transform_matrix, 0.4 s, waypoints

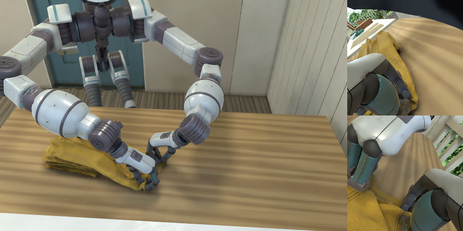R 906 -27 20, 1 1 -100, 61 79 1, 5, tips 22 49 150, 30 73 152, 6 76 153. L 823 68 27, -5 -6 -100, 63 78 -8, 0, tips 21 -51 151, 29 -69 153, 6 -68 152. Base. Camera 1643 -183 944, -73 27 -63, 34 94 0
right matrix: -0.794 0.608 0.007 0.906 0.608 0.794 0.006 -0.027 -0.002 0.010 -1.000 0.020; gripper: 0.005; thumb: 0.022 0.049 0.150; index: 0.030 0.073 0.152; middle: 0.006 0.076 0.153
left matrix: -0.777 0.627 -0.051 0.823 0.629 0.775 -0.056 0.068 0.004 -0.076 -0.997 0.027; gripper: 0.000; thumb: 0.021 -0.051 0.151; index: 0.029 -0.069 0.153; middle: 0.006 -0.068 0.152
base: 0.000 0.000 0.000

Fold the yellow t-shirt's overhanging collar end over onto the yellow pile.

right matrix: -0.794 0.608 0.006 0.904 0.608 0.794 0.006 -0.031 -0.001 0.008 -1.000 0.018; gripper: 0.000; thumb: 0.023 0.055 0.149; index: 0.030 0.067 0.152; middle: 0.006 0.072 0.153
left matrix: -0.777 0.627 -0.051 0.823 0.629 0.775 -0.056 0.068 0.004 -0.076 -0.997 0.026; thumb: 0.023 -0.060 0.148; index: 0.029 -0.061 0.150
